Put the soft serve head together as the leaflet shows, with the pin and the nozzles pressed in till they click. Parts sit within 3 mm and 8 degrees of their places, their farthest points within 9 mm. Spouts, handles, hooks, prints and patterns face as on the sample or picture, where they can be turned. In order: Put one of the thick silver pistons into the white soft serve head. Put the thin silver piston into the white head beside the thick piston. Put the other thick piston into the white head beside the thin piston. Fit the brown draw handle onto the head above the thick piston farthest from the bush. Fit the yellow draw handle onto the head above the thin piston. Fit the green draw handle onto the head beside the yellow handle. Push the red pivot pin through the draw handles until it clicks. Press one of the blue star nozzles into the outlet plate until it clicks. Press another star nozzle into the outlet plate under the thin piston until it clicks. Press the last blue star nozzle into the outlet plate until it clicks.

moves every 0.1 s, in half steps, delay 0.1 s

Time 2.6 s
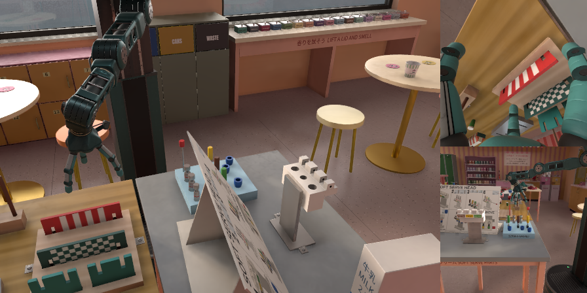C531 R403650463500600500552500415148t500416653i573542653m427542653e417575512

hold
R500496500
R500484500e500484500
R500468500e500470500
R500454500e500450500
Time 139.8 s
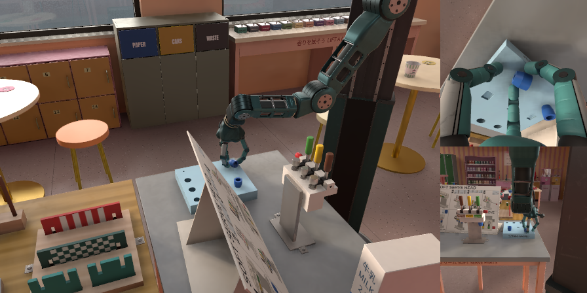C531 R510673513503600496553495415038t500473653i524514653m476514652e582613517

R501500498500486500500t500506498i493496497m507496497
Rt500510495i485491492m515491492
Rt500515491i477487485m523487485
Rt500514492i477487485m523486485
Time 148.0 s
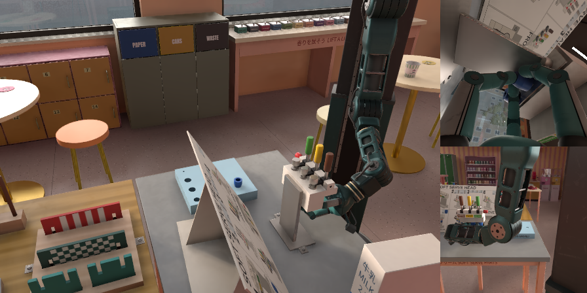C531 R556661438403497476502400503010t500496645i516509651m484509651e623625515

hold
hold
hold
hold
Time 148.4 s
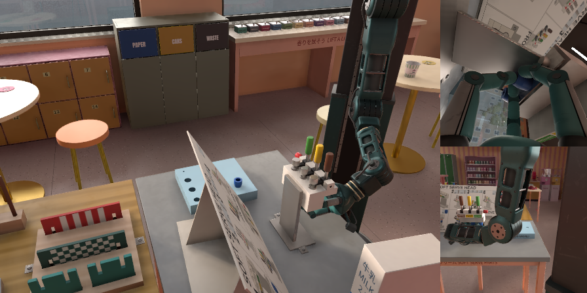C531 R556660438403497476502400503010t500496645i515509651m484509651e623625515

R496490500t500501499i479488487
R496494500m521488487
R496498500i480488487
R496502500
hold
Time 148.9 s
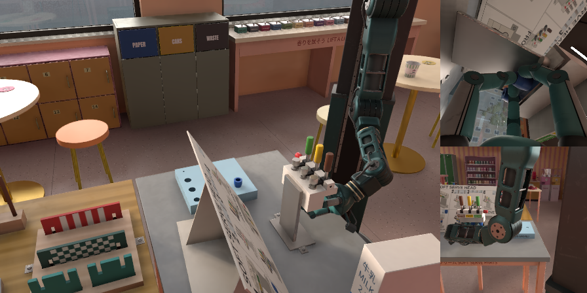C531 R556660438403496476503400503010t500496644i515509651m484509651e623625514

R496502500
Rt500501500
hold
Ri484491491m517490491
Rt500500499i494497497m506497497
Rt500499500i501500500m499500500
Rt500498500i501501500
Rm499500500
hold
Ri501501500
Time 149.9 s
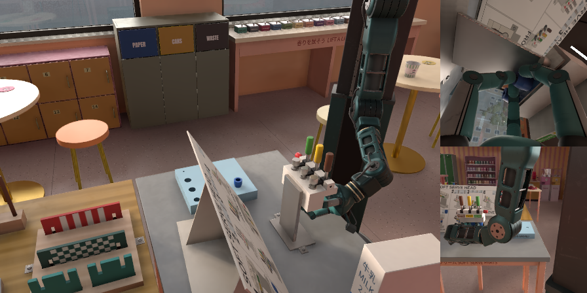C531 R556660437403496476503400504013t500494645i516509651m482510651e623625514

hold
Rm499500499
Ri502501500
hold
Rt500498500i503502500m498501500
Ri504502500
Rm497502500
Ri505503500
hold
Ri505503501m496502501
Ri506503502
Rt500495502i509505502m492504501
Rt500488505i512507503m490506502
Rt500486506i514508503m488507502
Rt500488505i515509504m487507503
